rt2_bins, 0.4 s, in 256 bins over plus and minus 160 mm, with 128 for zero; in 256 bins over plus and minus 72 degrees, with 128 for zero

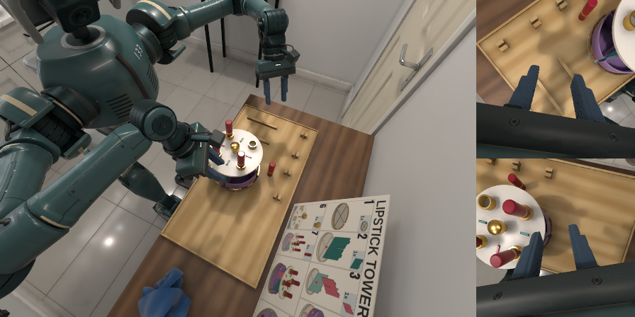R 444 -100 227, 41 21 -89, 45 -89 0, 34. L 473 219 191, 31 -34 -89, -75 -67 0, 42. Base. Camera 598 -297 701, -23 45 -86, 89 45 0

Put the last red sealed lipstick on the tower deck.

0 125 60 121 128 128 132 177 162 70 107 128 129 82 157 128 128 128
